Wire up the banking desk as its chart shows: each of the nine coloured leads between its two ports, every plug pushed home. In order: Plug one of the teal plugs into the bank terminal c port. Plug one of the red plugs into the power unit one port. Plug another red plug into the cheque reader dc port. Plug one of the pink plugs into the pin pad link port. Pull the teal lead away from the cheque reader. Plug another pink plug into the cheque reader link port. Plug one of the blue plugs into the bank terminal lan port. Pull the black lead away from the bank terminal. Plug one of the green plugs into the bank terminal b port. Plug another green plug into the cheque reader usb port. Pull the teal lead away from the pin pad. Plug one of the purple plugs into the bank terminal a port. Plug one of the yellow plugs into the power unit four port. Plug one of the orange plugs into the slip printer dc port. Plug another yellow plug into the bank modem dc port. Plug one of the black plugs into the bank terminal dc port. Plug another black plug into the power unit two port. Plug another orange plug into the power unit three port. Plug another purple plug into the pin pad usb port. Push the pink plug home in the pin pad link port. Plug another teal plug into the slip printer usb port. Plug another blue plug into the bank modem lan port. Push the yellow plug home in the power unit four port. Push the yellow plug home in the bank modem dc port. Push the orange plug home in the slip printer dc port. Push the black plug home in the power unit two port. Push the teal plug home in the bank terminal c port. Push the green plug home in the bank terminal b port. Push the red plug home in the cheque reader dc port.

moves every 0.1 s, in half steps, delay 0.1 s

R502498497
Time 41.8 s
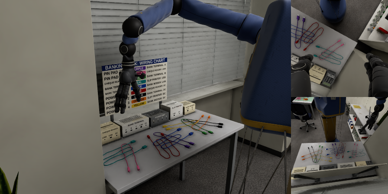C517 R479593513500600500456500410152t500408677i515590678m485590678e540471596

hold
hold
R500498497
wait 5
R501498498t500501500i500499500m500499500
R502504504500506500500t500509500i500491500m500491500
R503512512502514501500t500512500i500488500m500488500
R502524524502520501500t500511500i500489500m500489500
R502530534502526501500t500509499i500490499m500490499
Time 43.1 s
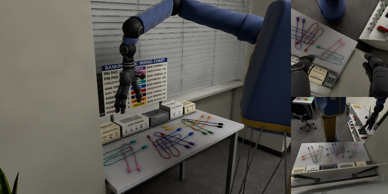C517 R479594514500600500451500413143t500416677i515582679m485582679e541472597

R502534537502530501500t500507500i500489500m500489500
R504532535500530503500t500506500i500489500m500489500
R504532535500528503500t500506500i500489500m500489500
R504532535502530501500t500507500i500489500m500489500e506526525
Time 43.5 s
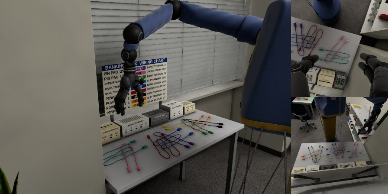C517 R479602522499600501434500424120t500426677i515569678m485569678e542479604

R502532534502530501500t500507500i500489500m500489500
R502532534502530501500t500508500i500489500m500489500
R504532535502528501500t500508500i500488500m500488500
R502532537502528501500t500509500i500488497m500488497
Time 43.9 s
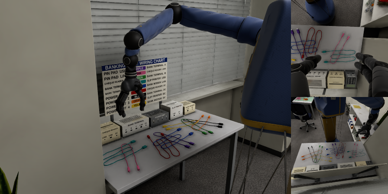C517 R480609531499600502419500441099t500434677i515556678m485556678e543484610

R502534537502530501500t500509500i500488492m500488492
R504532535502530501500t500509500i500488486m500488486
R501532536503530502500t500509500i500488485m500488485
R502532537504528501500t500510495i500490489m500490489e505526516
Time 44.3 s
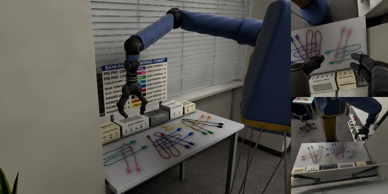C517 R480617539499600503408500460073t500445677i515540671m485540671e545491615

R502532534503528500500t500512490i500490495m500490495e507524518
R502532534502530501500t500512485i500491498m500491498e507530518
R502534537502530501500t500512486i500494500m500494500e508530519
R504532538502530501500t500510491i500495500m500495500e510530520
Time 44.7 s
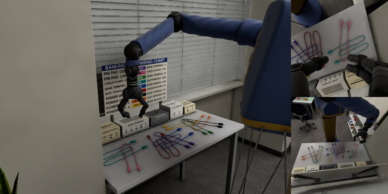C517 R480624547499600505402500481046t500459668i515528660m485528660e547496619

R502530537502530501500t500508496
R502532534503528500500t500506499
R501532536503528500500t500505500
R501530536502530501500t500505500
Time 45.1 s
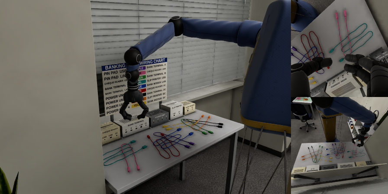C517 R481632556501600506400500503030t500470659i515523660m485523660e549502623

R502532537502530501500t500504499i500499499m500499499
R502532537503528500500t500503500i500500499m500500499
R502532537503528500500t500501500i500500499m500500499
R504532535503530500500i500500501m500500501e507526510
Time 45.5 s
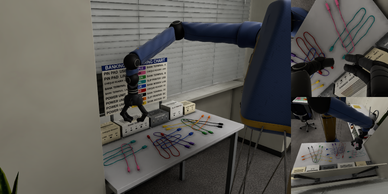C517 R481639565502600507403500525025t500475658i515523660m485523660e551509627

R501532536503530500500i500500501m500500501
R502530534503530500500
R502532537502530501500
R502534537502528501500
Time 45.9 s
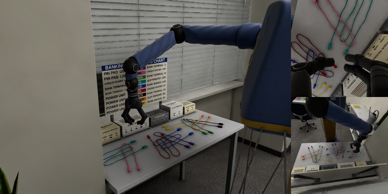C517 R481647573505600507411501546025t500475659i515523660m485523660e553514629

R502532537503528500500
R502532534503530500500e510546510
R500536530502526501500e518578516
R501542528502522501500e528606519
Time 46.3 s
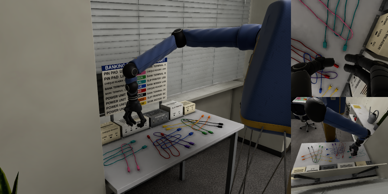C517 R481654581506600507423500564025t500475659i515523660m485523660e556522632

R503554522501518498500e524604508
R504560515501512498500e511576496
R501558506502506501500e503554490
R498546499e500538490
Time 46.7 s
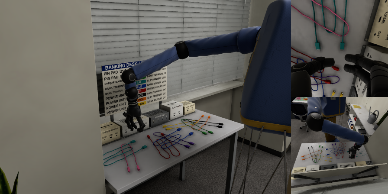C517 R482666587509599506433501574025t500475659i515523660m485523660e560541634

R500530497e496520492
R502520497e496512495
Re498508496
hold
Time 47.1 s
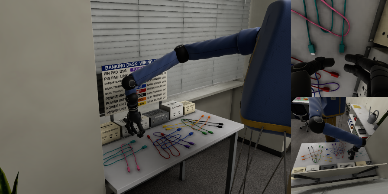C517 R481674587508599507433500575025t500475659i515523660m485523660e560546633

hold
hold
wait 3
R502496494
R502494494
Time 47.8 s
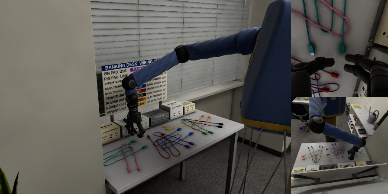C517 R482674587508599507433500575025t500475659i515523660m485523660e560546633

hold
R501496498
hold
hold
R496502495
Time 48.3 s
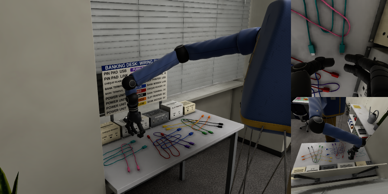C517 R482674587507599507433500575025t500475659i515523660m485523660e560546633

R488506489499498502500
R478512483498494503500
R468518479496492505500
R470522477496494505500
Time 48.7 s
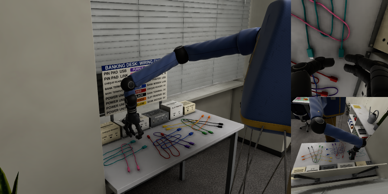C517 R478676584506600506431500573025t500475659i515523660m485523660e559547631

R476526482498494503500
R487526490
R496524495499500502500
R500516497
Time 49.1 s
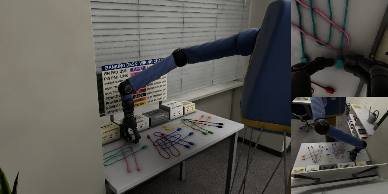C517 R473682582505600504429500570025t500475659i515523660m485523660e556551627

R501510498
R502504497
hold
hold
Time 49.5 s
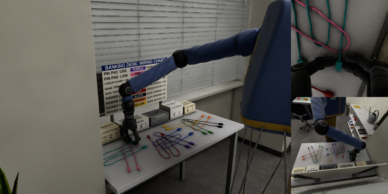C517 R473684582504600504429500571025t500475659i515522660m485523660e556553627

Ri500501501
hold
R502500497
Rt500503500i500497501m500496500
Rt500505500i500496501m500495500
Rm500495500
Rt500504500i500495501m500495500
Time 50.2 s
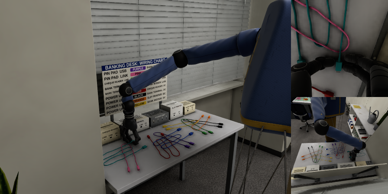C517 R473684582504600504429500571020t500478659i515521660m485520660e557553627

Rt500503500i500495501m500495500
Rt500503500m500495500
Rt500498499i500495500m500500499
Ri500495500m500501499
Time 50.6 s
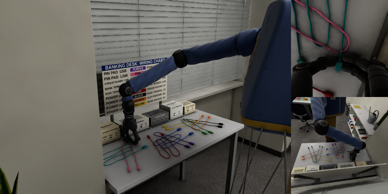C517 R473684582504600504429500571012t500481659i515515660m485516661e557553627

Rt500498500i500495500
Ri500496501
Ri500496500
Ri500495500
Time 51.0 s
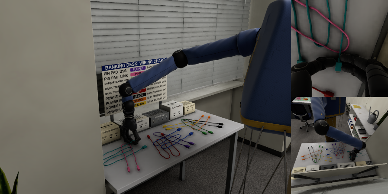C517 R473684582504600504429500571012t500479659i515511660m485517660e557553627

Ri500495500
Rt500504499i500499499m500498499
Rt500510496i500495497m500494497
Rt500515493i500491494m500489495
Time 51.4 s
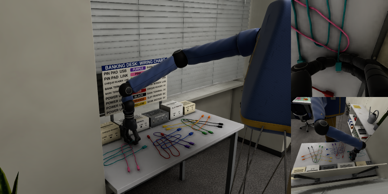C517 R473684582504600504429500571011t500479659i515508660m485517660e557553627

R502500497t500516491i500489493m500488494
Rt500514492m500488494
Ri500488494
Rm500488494
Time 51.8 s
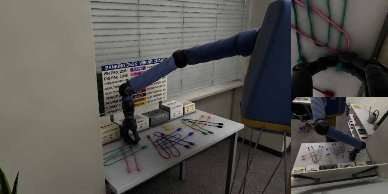C517 R473684582504600504429500571007t500483657i515508659m485516659e557553627

hold
hold
R502494497
R502486497
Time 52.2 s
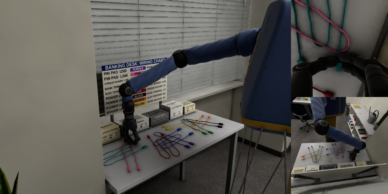C517 R473684582504600504429500571007t500483657i515508659m485516659e557553627

R500474503
R498464509e498478506
R496466515t500511495i500490494m500489495
R494474518t500509496i500491495m500491496
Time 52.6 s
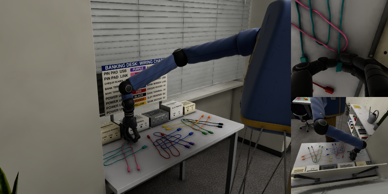C517 R473680583504600504429500571006t500483657i515508660m485516660e557551628

R496484515
R498488509
hold
hold
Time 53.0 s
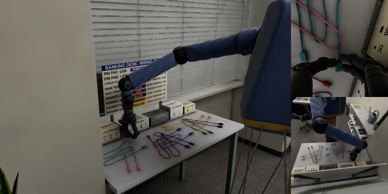C517 R472677586504600503429500571006t500483657i515508660m485516660e557548629

hold
R501488498
R501478498502498501500
R506468499502490501500t500510495i500491495m500491496
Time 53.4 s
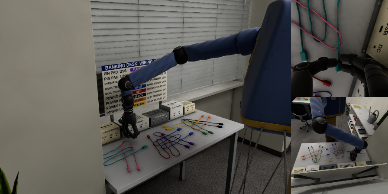C517 R472676586504600504429500571005t500483657i515508660m485515660e557548630

R513466500503482502500
R519474504504470505500
R527486510504456508500e528478533
R530494517504444511500t500511494i500490494m500490495e536472542
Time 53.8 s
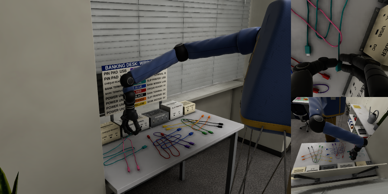C517 R474670587501600506420497560005t500484658i515508661m485515660e560543634

R532496521505438514500t500512493i500488493m500489494
R532498524503434512500t500514493i500487493m500487494
R530496527500436513500t500514492i500487492m500487493
R530500527498436513500e571488556
